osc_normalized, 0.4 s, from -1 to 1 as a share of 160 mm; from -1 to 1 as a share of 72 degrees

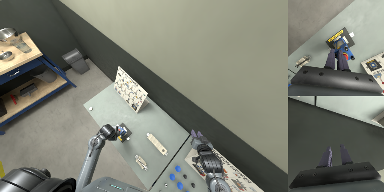R 363 -300 314, 71 0 -71, 0 100 -1, 30. L 223 243 169, 0 0 -100, 97 23 0, 13. Base. Head 15 64. Camera 220 16 992, 42 11 -90, 26 -97 0

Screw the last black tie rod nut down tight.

[0.000, 0.000, 0.000, 0.000, 0.000, 0.000, 0.37, -0.035, -0.001, 0.000, 0.000, 0.001, 0.437, 0.72, 0.000, 0.000, 0.000, 0.000, 0.000]
